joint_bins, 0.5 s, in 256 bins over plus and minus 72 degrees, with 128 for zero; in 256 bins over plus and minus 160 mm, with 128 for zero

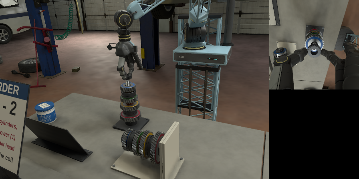R joints -24 41 -60 101 -140 -61 -50, 683 -199 1230, 0 -1 -100, -100 -1 0, 40, tips 0 -32 176, 30 99 175, 0 30 178, -30 108 171. Torso joints 695. Base. Camera 1665 372 1628, -81 -44 -40, -45 89 -7

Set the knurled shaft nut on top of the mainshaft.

129 129 129 129 129 130 127 42 128 128 128 128 128 128 128 128 128 128 128 128 128 128 128 128
